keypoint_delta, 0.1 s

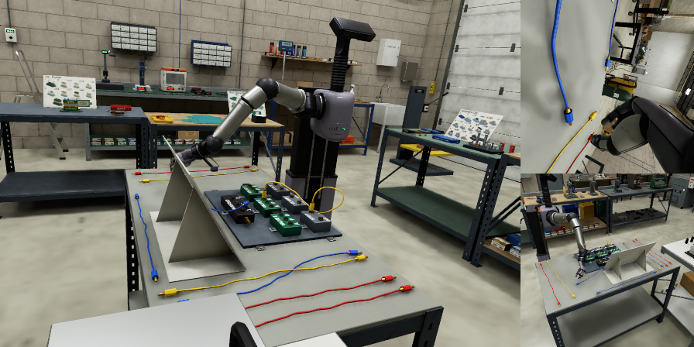R -303 427 1391, -44 67 60, -81 0 -59, 11, tips 12 23 105, 12 56 106, 5 37 62, -8 34 55. Base. Camera 503, 2 29 96, 100 -8 0

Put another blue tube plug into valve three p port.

R500506500497499497504499502t500500500i500500500m500499500r500500499 B500500500
